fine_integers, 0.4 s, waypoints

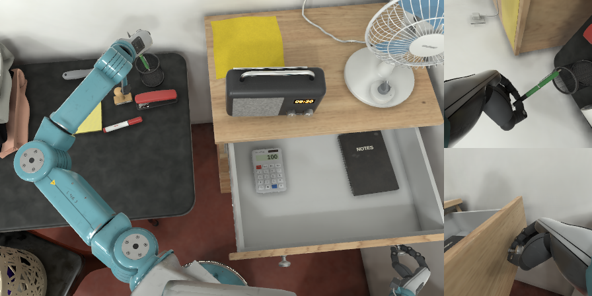R 586 -288 62, 56 56 -61, 70 -71 0, 17, tips 16 31 123, 22 57 123, 5 68 124. L 539 696 244, 17 78 -60, -97 23 3, 0, tips 17 -36 106, 19 -55 108, 6 -45 65. Camera 236 86 1059, 25 21 -95, 64 -77 -1
58606,-28832,6165,-23611,-9704,-11553,1695,1622,3095,12334,2167,5734,12310,525,6845,12448,53888,69574,24362,-14307,18334,7430,0,1749,-3570,10590,1907,-5488,10783,628,-4453,6474

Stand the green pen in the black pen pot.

58419,-29377,6136,-23631,-9752,-11563,187,1036,6284,10842,2083,5101,12075,527,4668,11370,55828,73614,23884,-13868,17160,8003,0,1794,-3905,10464,1941,-5160,10607,626,-4404,6499
